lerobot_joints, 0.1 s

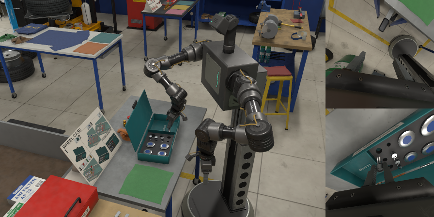R joints 85 -6 -133 122 -74 -30 -95, 351 -127 968, 23 -18 -95, 69 72 3, 20. L joints 94 77 -111 130 -76 -10 126, 330 452 1071, 0 0 -100, -26 -97 0, 79. Torso joints 933. Base. Camera 773 1464 2168, -19 -82 -54, -97 24 -2
{"right_j1.pos": 85.3, "right_j2.pos": -6.1, "right_j3.pos": -132.5, "right_j4.pos": 122.4, "right_j5.pos": -73.7, "right_j6.pos": -29.9, "right_j7.pos": -95.2, "right_grip.pos": 18, "left_j1.pos": 94.2, "left_j2.pos": 77.0, "left_j3.pos": -110.9, "left_j4.pos": 129.8, "left_j5.pos": -76.4, "left_j6.pos": -9.8, "left_j7.pos": 126.2, "left_grip.pos": 72, "t1.pos": 932.9, "forward.pos": 0.0, "left.pos": 0.0, "turn_left.pos": 0.0}

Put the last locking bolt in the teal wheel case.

{"right_j1.pos": 83.6, "right_j2.pos": -10.9, "right_j3.pos": -132.3, "right_j4.pos": 113.8, "right_j5.pos": -73.8, "right_j6.pos": -28.4, "right_j7.pos": -104.7, "right_grip.pos": 0, "left_j1.pos": 94.3, "left_j2.pos": 77.0, "left_j3.pos": -110.9, "left_j4.pos": 130.0, "left_j5.pos": -76.5, "left_j6.pos": -9.7, "left_j7.pos": 126.5, "left_grip.pos": 72, "t1.pos": 932.8, "forward.pos": 0.1, "left.pos": 0.0, "turn_left.pos": 0.0}
